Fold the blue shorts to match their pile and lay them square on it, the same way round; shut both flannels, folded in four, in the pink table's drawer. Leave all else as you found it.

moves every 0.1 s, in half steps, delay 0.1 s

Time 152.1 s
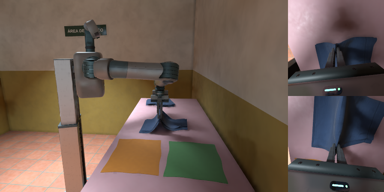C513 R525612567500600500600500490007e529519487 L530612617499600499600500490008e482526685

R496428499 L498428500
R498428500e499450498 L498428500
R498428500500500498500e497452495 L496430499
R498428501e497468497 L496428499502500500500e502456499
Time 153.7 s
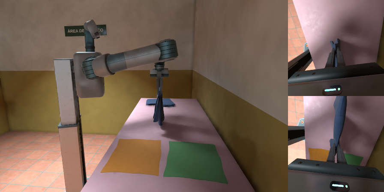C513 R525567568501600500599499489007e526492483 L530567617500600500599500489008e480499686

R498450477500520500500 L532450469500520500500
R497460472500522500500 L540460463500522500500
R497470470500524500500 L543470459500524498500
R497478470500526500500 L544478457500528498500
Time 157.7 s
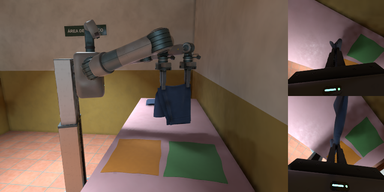C513 R529555546500600500544500410007e516482462 L574555567500600500544500410007e500497611

hold
B500504499
B501509498
B502515496
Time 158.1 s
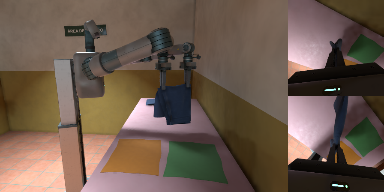C513 R529555546500600500544500410007e516482463 L574555567500600501544500410007e500497611

B502520495
B503526495
B504531494
B504536492
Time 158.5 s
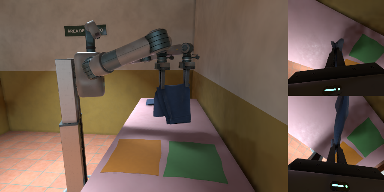C513 R527555553500600500543500410007e513482470 L573555573500600501543500409007e499497619

B504541490
B505545490
B506549489
B506553488
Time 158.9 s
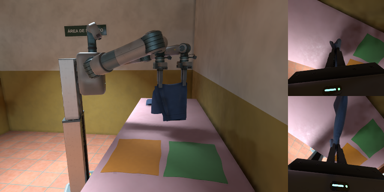C513 R525555566500600500540500408007e508482484 L570555586500600501540500408007e499497633

B507557487
B507561487
B508564486
B508566485
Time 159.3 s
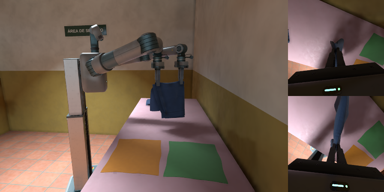C513 R522555586500600500537500407007e502482504 L568555604500600501536500407007e498497653

B508568485
B508570485
B509572484
B509573483
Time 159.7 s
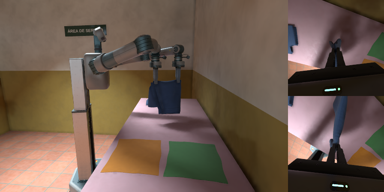C513 R519555610500600500532500405007e496482529 L567555625500600500532500405007e499498678

B509573484
B508573484
B508573484
B509572484
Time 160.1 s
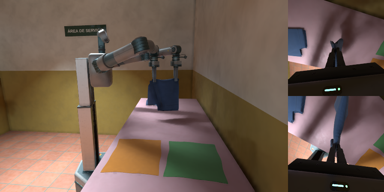C513 R518555636500600500527500404007e491482556 L566555649500600500527500404007e501498704

B509571484
B508569484
B508567485
B508565486
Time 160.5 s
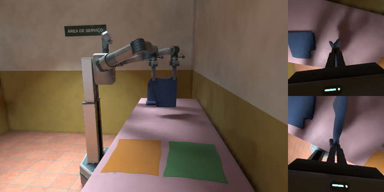C513 R518555661500600500523500403007e486482582 L566555671501600500523500403007e504498730

B507562486
B507559487
B507555488
B506552488
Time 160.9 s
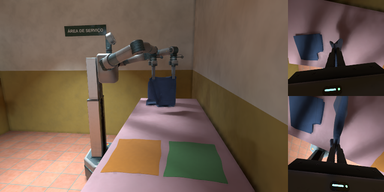C513 R518555683500600500519500402007e484482605 L567555692501600500518500402007e508498752

B505547489
B505543491
B504538492
B504533492
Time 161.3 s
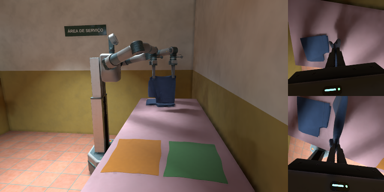C513 R520555700500600500515500401007e483482623 L569555707501600500515500401007e511498770

B503528493
B503523495
B502517497
B501512498
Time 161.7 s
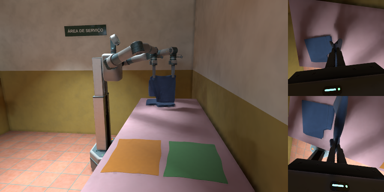C513 R521555710500600500513500401007e482482634 L570555716501600500513500401007e514498780

B500506498
hold
hold
hold
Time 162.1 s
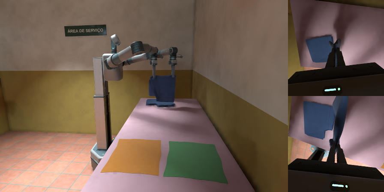C513 R521555713500600500513500401007e482482637 L570555718501600500513500401007e514498783

hold
hold
hold
hold
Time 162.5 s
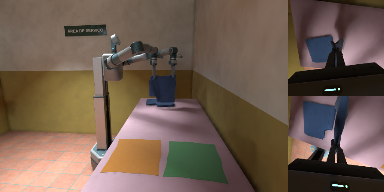C513 R521555712500600500513500401007e482482637 L570555718501600500513500401007e515497783

hold
hold
L494498502
hold
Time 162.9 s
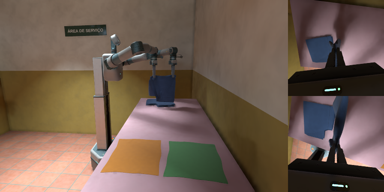C513 R521555712500600500513500401007e482482637 L570555718501600500513500401007e514497783

hold
hold
hold
hold
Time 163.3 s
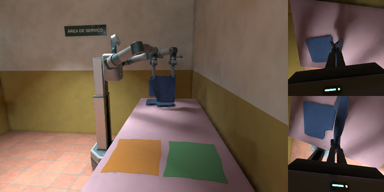C513 R521555712500600500513500401007e482482637 L570555718501600500513500401007e515498783

hold
hold
hold
hold
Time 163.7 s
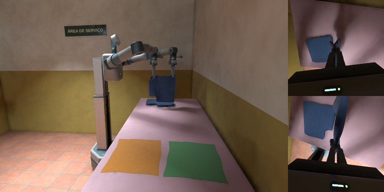C513 R521555712500600500513500401007e482482637 L570555718501600500513500401007e515498783

hold
hold
hold
hold
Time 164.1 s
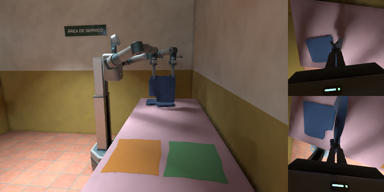C513 R521555712500600500513500401007e482482637 L570555718501600500513500401007e515498783

hold
hold
hold
hold
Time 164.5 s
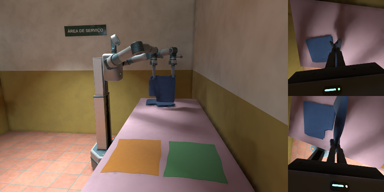C513 R521555712500600500513500401007e482482637 L570555718501600500513500401007e515498783

hold
hold
hold
hold
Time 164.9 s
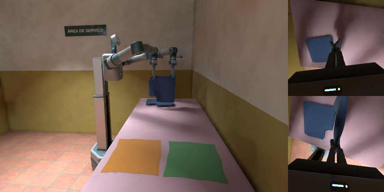C513 R521555712500600500513500401007e482482637 L570555718501600500513500401007e515498783

hold
hold
hold
hold
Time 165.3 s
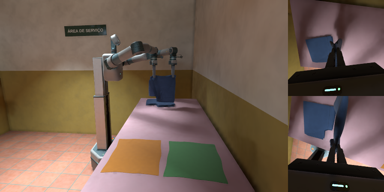C513 R521555712500600500513500401007e482482637 L570555718501600500513500401007e515498783

hold
hold
hold
hold
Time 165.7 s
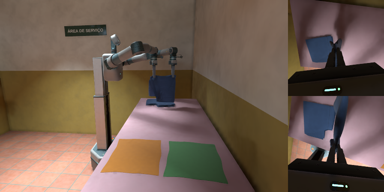C513 R521555712500600500513500401007e482482637 L570555718501600500513500401007e515498783

hold
hold
R500508502 L498506504
R502520502 L502518504
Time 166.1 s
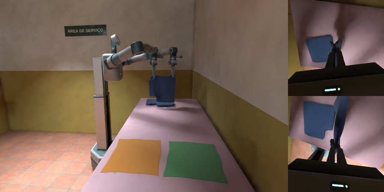C513 R521555712500600500513500401007e482482637 L570555718501600500513500401007e515498783

R506534502 L504534504
R508546501 L506546503
R508552501500502500500 L504554504500502500500
R506556502 L502556504498502500500
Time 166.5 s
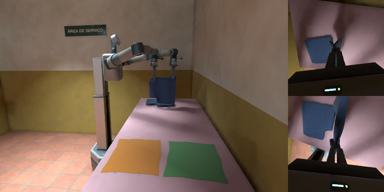C513 R522560712500600500513500401007e483485637 L571559718501600500513500401007e515500782

R502556504498502500500 L500556506
R499554508e517524509 L499554510496500500500
R497552514496500498500 L495552518496500500500
R496550522494500498500 L494550525494500498500
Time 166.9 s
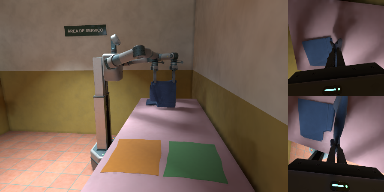C513 R523569712499600499512500401007e486490638 L572569718500600500512500401007e516506783

R494548531492500499500 L493546533492500499500
R493544537490500499500 L491544537490502499500
R493540541490500497500 L491540541490502499500
R491538543490500497500 L489536543490500499500
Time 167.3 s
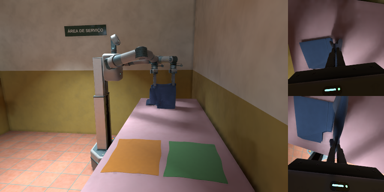C513 R523578716500600495512495401007e491493643 L572578722501600496512496401007e521511794

R492534545492500499500 L490534545490500499500
R492530547492500499500 L490532547490500501500
R492530549492500499500 L492530549490500501500
R492528549490500499500e542508567 L492528551490500501500
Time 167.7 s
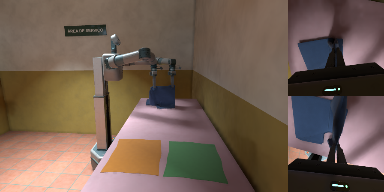C513 R522584723501600490512490401007e498495651 L571584729502600490512490401007e525515808

R492528549490500499500e540508569 L492526553490500499500
R492526551490500499500e538508571 L492526551490500499500
R492526551490500499500 L490526551490500499500
R492526551490500499500 L490526551490500499500
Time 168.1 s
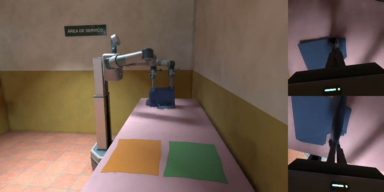C513 R521589731502599484512484402007e504496662 L570589737502599485512485402007e526519821

R492526551490500497500 L492524551488500499500
R492524551490500497500 L492522551488500499500
R492522553490500497500 L490522551488500499500
R492520551490500499500 L490520553490500499500
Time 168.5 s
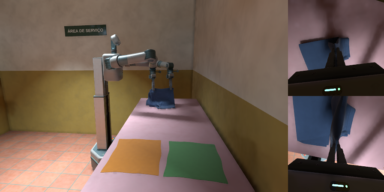C513 R520594739502598479512478403007e510498675 L569594745503598479512479403007e526523834

R490518549490500499500 L492518549490502499500
R492516545492500499500 L492516545490502501500
R493512537492500499500 L493512537492500501500
R494508527 L494508529494500500500
